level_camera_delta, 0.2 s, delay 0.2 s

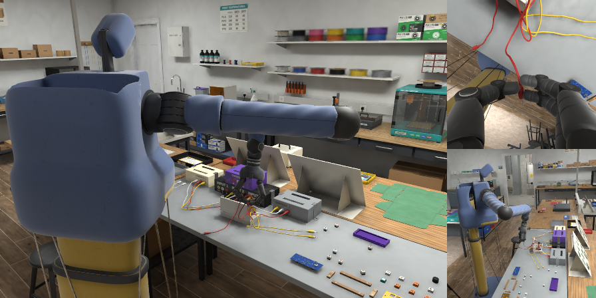R 102 701 1422, -12 98 -18, 98 8 -20, 2, tips 0 -15 158, 15 6 161, -15 14 161. Base. Camera 890, 0 30 95, 100 1 0

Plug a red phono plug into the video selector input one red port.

R500492504499503500498t500503499i500498498m500497499 B500500500
